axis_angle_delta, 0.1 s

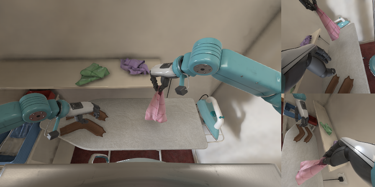R 390 -69 1308, 0 0 -100, 67 74 0, 0, tips 14 38 125, 21 48 125, 9 50 126. L 321 224 1173, 0 0 -100, -61 79 0, 31, tips 15 -24 124, 21 -70 125, 4 -70 125. Base. Head 0 54. Camera 84 1 1699, 58 0 -81, 0 -100 0

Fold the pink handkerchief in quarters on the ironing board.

right position: 0.0 -0.1 0.0; thumb: 0.5 3.4 -1.6; index: -0.3 -2.1 -1.1; middle: -0.3 -1.2 -0.6
left position: 0.0 -0.1 0.0; gripper: 3.0; thumb: 0.0 0.0 0.0; index: 0.0 0.0 0.0; middle: 0.0 0.0 0.0
